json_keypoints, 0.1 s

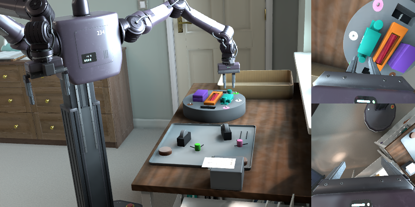R 398 -314 400, 0 0 -100, 0 100 0, 110. L 178 725 134, 0 0 -100, -64 -76 0, 33. Base. Camera 1628 -737 778, -78 53 -33, 58 81 -9
{"right": {"points": [398.7, -314.0, 519.7, 398.5, -379.1, 399.7, 398.5, -249.1, 399.7]}, "left": {"points": [178.1, 725.7, 254.2, 160.9, 705.1, 134.2, 195.2, 745.8, 134.1]}, "base": [0.0, 0.0, 0.000]}

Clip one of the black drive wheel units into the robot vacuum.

{"right": {"points": [398.9, -314.4, 519.7, 398.7, -379.3, 399.6, 398.7, -249.3, 399.8]}, "left": {"points": [203.9, 697.1, 259.3, 187.4, 677.8, 139.4, 219.3, 716.4, 139.2]}}
